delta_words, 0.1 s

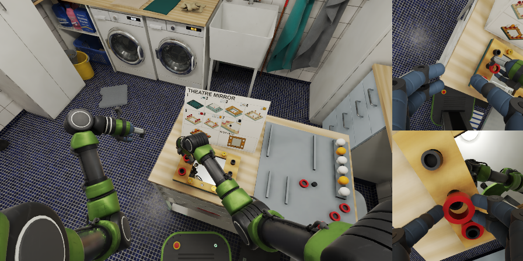R -46 892 411, 2 100 -2, 76 -3 -65, 31, tips 0 -24 145, 12 25 146, -12 24 146. L -248 681 406, 19 94 28, 98 -21 5, 32, tips 0 25 146, 12 -24 147, -12 -24 146. Base. Head 0 57. Camera 967, 0 84 54, 100 0 0

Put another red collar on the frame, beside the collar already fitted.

R left 6 down 7 away 3 tipaway 0 close 15t500506498i500495499m500496499 L right 0 close 1t500500500i500500500m500500500
